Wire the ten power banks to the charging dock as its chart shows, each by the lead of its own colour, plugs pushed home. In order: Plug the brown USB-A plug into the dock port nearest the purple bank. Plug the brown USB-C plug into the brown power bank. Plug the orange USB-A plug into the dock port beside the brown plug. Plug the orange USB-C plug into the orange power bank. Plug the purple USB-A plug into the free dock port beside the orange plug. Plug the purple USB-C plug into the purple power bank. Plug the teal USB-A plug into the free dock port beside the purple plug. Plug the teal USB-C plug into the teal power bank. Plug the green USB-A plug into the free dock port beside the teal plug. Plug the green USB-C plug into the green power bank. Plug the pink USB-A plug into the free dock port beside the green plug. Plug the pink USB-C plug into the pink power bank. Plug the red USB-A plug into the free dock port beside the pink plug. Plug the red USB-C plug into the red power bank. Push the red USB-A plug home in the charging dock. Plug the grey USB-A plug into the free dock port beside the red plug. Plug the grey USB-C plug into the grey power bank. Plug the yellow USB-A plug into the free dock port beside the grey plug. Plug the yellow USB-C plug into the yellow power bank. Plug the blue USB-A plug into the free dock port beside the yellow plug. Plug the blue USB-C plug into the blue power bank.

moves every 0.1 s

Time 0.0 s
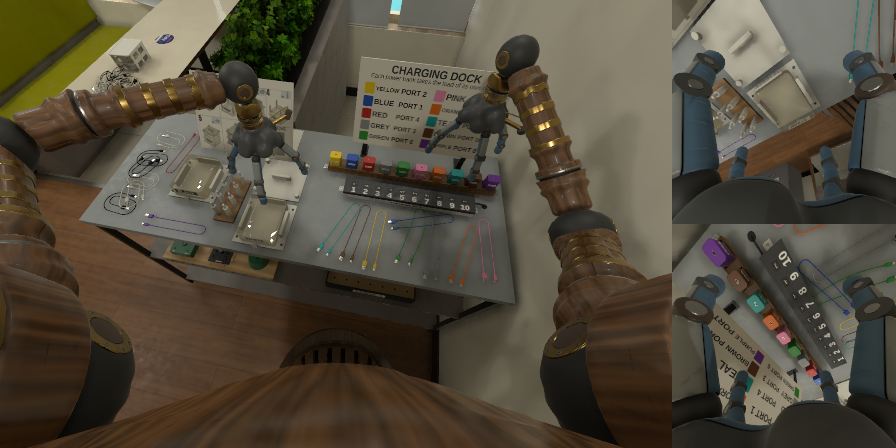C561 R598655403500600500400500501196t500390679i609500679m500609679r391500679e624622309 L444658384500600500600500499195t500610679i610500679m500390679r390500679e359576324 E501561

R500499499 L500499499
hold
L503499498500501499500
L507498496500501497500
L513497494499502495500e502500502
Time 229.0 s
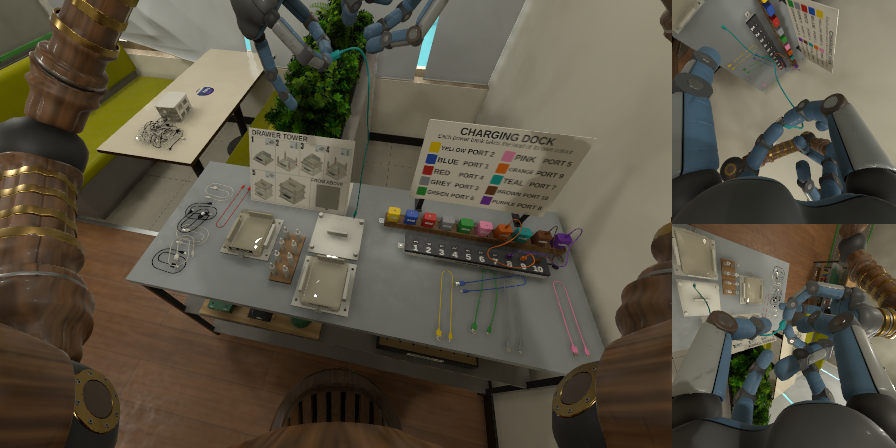C554 R508538376429571500450450571057t500462679i538500679m500538679r462500679e629544324 L494552376571570500501499600009t500513663i615500678m500485664r377500674e376570335 E500554

hold
hold
hold
hold
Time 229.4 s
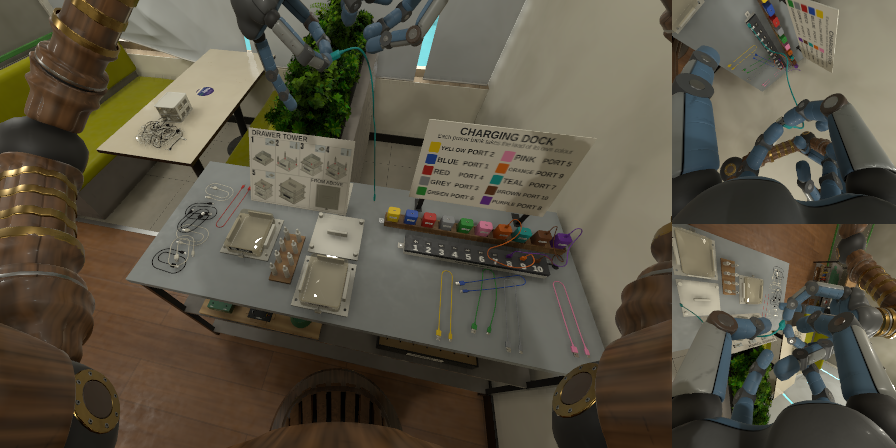C554 R508538376429571500450450571057t500462679i538500679m500538679r462500679e629544325 L494552376571570500501499600009t500513663i616500677m500485663r377500674e376570335 E500554

L500499498
R502499498 L501499497
hold
hold
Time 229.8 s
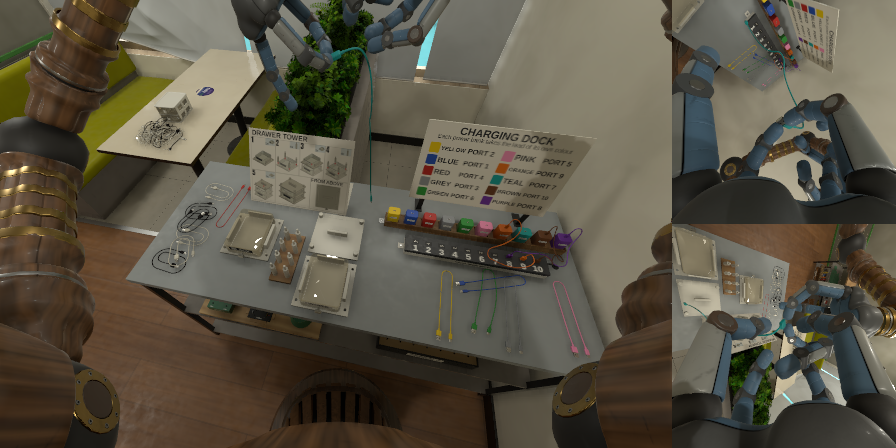C554 R508538376429571500450450571057t500462679i538500679m500538679r462500679e629544324 L494552376571570500501499600009t500513663i616500677m500485663r377500674e376570335 E500554

L500499499
hold
hold
hold
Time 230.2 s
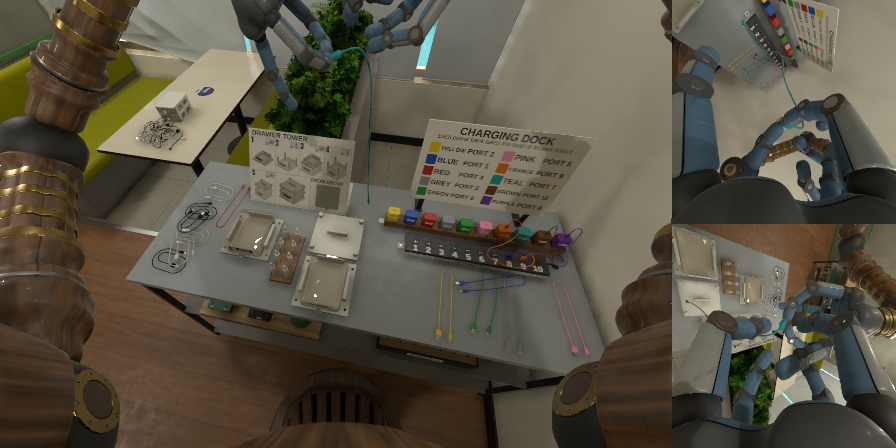C554 R508538376429571500450450571057t500462679i538500679m500538679r462500679e629544324 L494552376571570500501499600009t500513663i616500677m500485663r377500674e376570335 E500554

hold
hold
hold
hold
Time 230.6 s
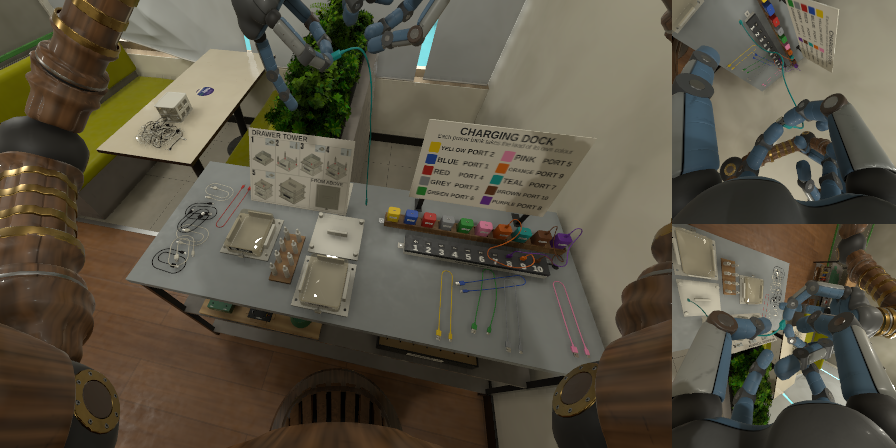C554 R508538376429571500450450571057t500462679i538500679m500538679r462500679e629544324 L494552376571570500501499600009t500513663i616500677m500485663r377500674e376570335 E500554

hold
hold
hold
hold
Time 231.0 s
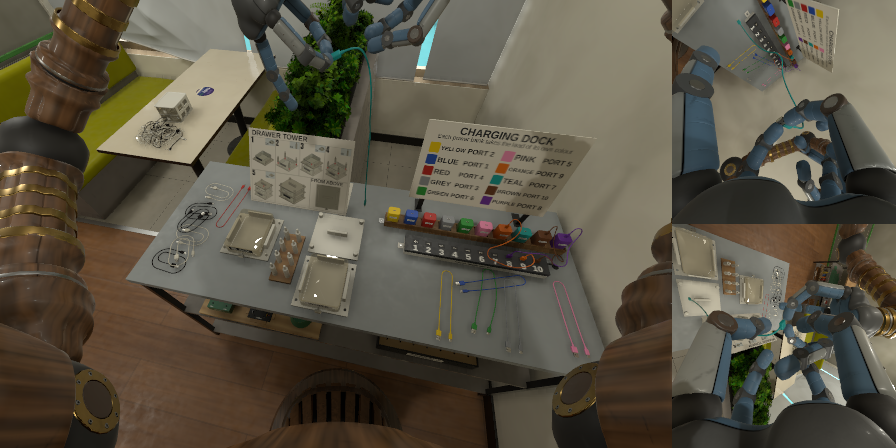C554 R508538376429571500450450571057t500462679i538500679m500538679r462500679e629544324 L494552376571570500501499600009t500513663i616500677m500485663r377500674e376570335 E500554

hold
hold
hold
hold
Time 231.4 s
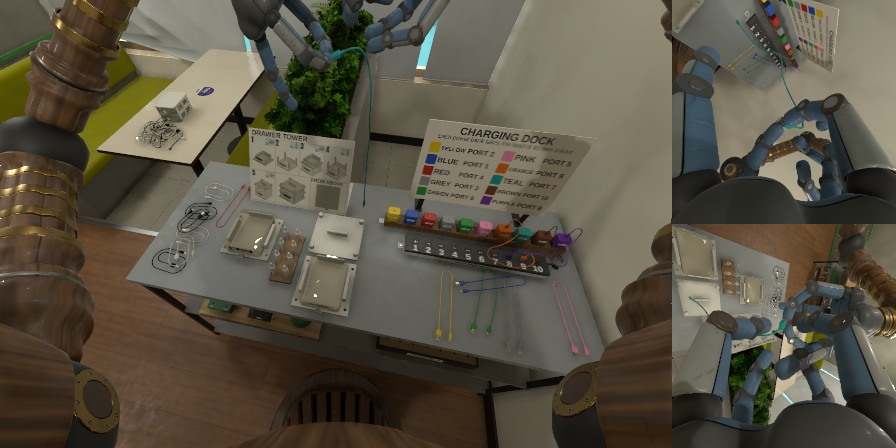C554 R508538376429571500450450571057t500462679i538500679m500538679r462500679e629544324 L494552376571570500501499600009t500513663i616500677m500485663r377500674e376570335 E500554

hold
R497503499501499504500t500505500i495500500m500496500r505500500
R494508499502498507500
R492513499502497511500t500505500m500496500r505500500
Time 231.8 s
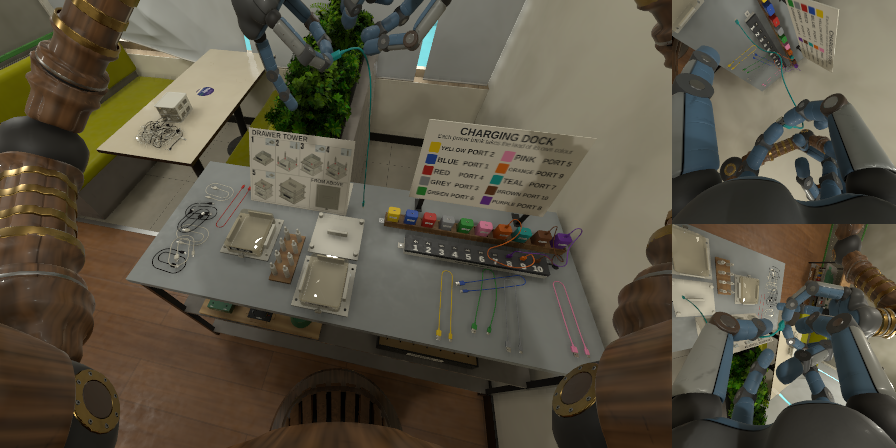C554 R507539376426567500452447570051t500466679i535500679m500536679r465500679e630549325 L494552376571570500501499600009t500513663i616500677m500485663r377500674e376570336 E500554

R490516499503497514500t500505500i495500500m500495500r505500500 Lm501508494
R488518500503497515500t500505500i495500500r505500500e501551501
R488517499503496515500t500505500i495500500m500495500r505500500e497549501
R490513498502497512500t500505500i495500500m500495500r505500500
